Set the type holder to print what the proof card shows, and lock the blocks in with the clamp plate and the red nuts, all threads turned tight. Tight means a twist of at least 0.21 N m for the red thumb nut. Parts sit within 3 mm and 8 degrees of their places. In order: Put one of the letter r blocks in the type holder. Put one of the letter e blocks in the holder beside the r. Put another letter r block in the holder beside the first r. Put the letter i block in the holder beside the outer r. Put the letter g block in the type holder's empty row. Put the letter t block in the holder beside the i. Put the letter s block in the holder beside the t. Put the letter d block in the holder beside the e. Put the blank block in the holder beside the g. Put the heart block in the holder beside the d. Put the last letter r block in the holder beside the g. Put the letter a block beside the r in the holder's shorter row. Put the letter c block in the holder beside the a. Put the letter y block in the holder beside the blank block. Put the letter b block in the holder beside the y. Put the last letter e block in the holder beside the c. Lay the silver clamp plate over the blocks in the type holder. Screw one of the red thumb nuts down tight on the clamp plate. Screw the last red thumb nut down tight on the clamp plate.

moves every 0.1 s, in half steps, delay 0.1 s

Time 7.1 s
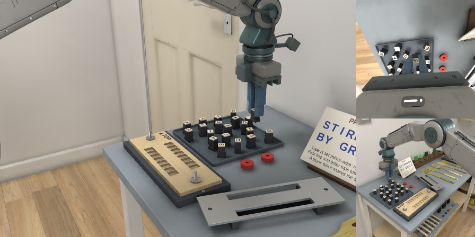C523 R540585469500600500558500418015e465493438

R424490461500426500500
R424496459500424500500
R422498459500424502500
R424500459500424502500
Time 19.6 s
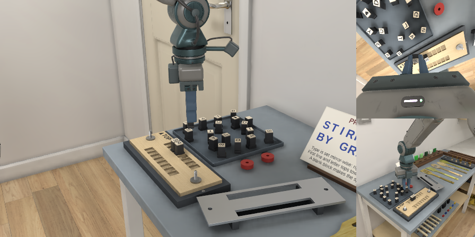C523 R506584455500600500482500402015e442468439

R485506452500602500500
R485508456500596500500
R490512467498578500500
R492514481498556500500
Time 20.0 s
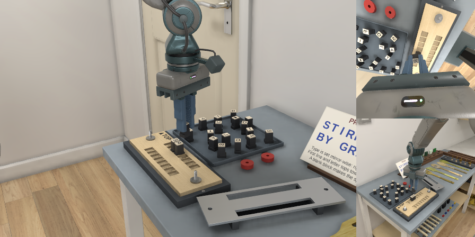C523 R503585445500600500421500439015e439467441

R497510492500530500500
R498502496500510500500
R500500498
hold
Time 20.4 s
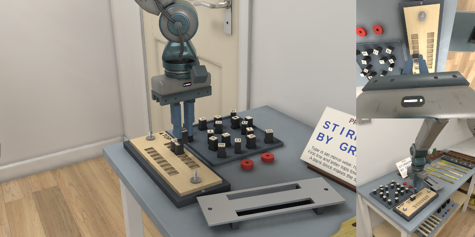C523 R502587443500600500411500455015e439468442

R500504502
R498518502
R494532501
R496534502
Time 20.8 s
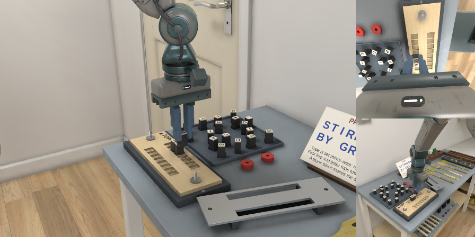C523 R502591444500600500411499455015e441469443

R498526502
R500518500
R500514498
R502512498500500498500
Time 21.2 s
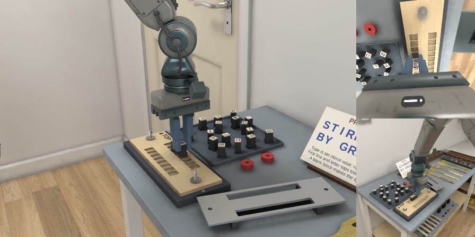C523 R502595444500600500411500455015e443472444

R500510500
hold
hold
R500502500500500502510
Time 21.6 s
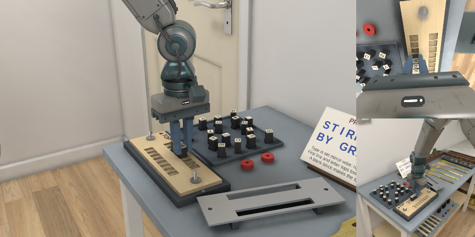C523 R502596444501600500411501455015e444472444

hold
hold
hold
R500494500
R506472503500492500500
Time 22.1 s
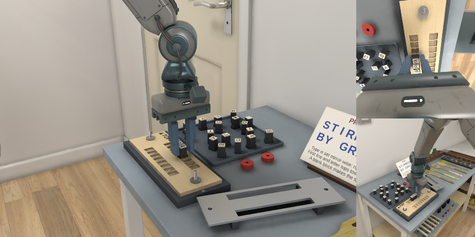C523 R502597444500600500411500455025e444472444

R517452510500480500500
R543458527502460500500
R569478544502440500500
R583494552500430500500
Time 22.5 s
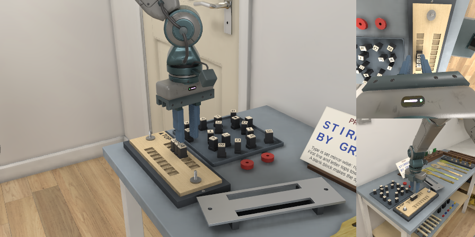C523 R510588449500600500427500432025e445472443

R584498554500428500500
R584500554500428500500
R585504552502428500500
R581506551502430500500
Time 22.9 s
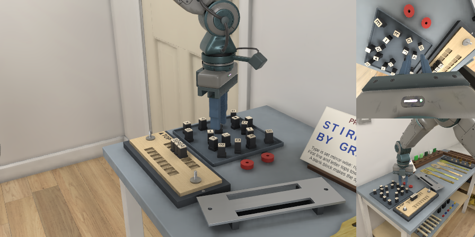C523 R529588461499600500473499404025e457484443

R575508547502436498500
R558514537502448498500
R539518525502462498500
R521512512500480498500
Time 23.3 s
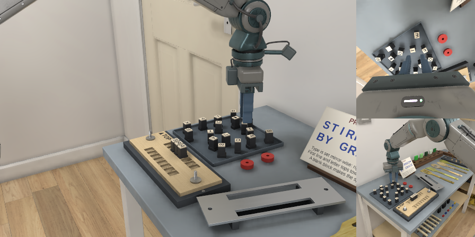C523 R542591468500600500512500401025e466497443

hold
R500500500500498500500
hold
R500500500
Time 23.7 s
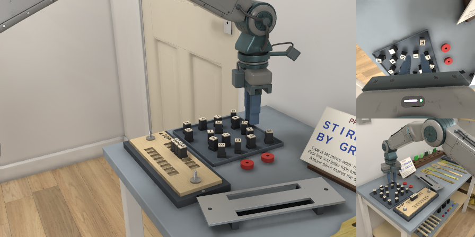C523 R542591469500600500516500401025e466499443

R500502500
R498516500500502500500
R498532498
R498536498
